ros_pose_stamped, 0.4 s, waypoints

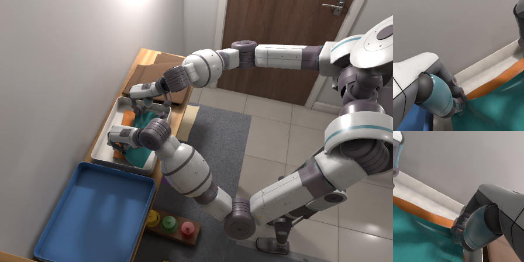R 818 81 403, 19 8 -98, 98 -1 20, 0, tips 21 47 152, 30 58 153, 4 59 153. L 820 261 405, 20 -8 -98, -98 0 -20, 0, tips 21 -49 153, 31 -58 154, 6 -60 153. Base. Camera 420 898 1522, 10 -57 -82, -97 -23 4
right_pose: {position: {x: 0.8184, y: 0.0807, z: 0.4030}, orientation: {x: 0.703, y: 0.703, z: 0.097, w: 0.042}}
right_gripper: {position: 0.0000}
right_thumb: {thumb_x: 0.0207, thumb_y: 0.0472, thumb_z: 0.1521}
right_index: {index_x: 0.0298, index_y: 0.0581, index_z: 0.1534}
right_middle: {middle_x: 0.0043, middle_y: 0.0588, middle_z: 0.1533}
left_pose: {position: {x: 0.8202, y: 0.2615, z: 0.4051}, orientation: {x: -0.699, y: 0.707, z: -0.099, w: 0.042}}
left_gripper: {position: 0.0000}
left_thumb: {thumb_x: 0.0205, thumb_y: -0.0491, thumb_z: 0.1530}
left_index: {index_x: 0.0313, index_y: -0.0584, index_z: 0.1535}
left_middle: {middle_x: 0.0065, middle_y: -0.0604, middle_z: 0.1528}
base: {forward: 0.0000, left: 0.0000, turn_left: 0.000}

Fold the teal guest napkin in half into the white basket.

right_pose: {position: {x: 0.8209, y: 0.0928, z: 0.3991}, orientation: {x: 0.703, y: 0.703, z: 0.100, w: 0.043}}
right_thumb: {thumb_x: 0.0246, thumb_y: 0.0744, thumb_z: 0.1410}
right_index: {index_x: 0.0283, index_y: 0.0409, index_z: 0.1450}
right_middle: {middle_x: 0.0066, middle_y: 0.0507, middle_z: 0.1490}
left_pose: {position: {x: 0.8232, y: 0.2724, z: 0.4011}, orientation: {x: -0.699, y: 0.707, z: -0.100, w: 0.044}}
left_thumb: {thumb_x: 0.0253, thumb_y: -0.0791, thumb_z: 0.1398}
left_index: {index_x: 0.0278, index_y: -0.0401, index_z: 0.1451}
left_middle: {middle_x: 0.0068, middle_y: -0.0541, middle_z: 0.1494}
base: {forward: 0.0000, left: -0.0001, turn_left: 0.000}
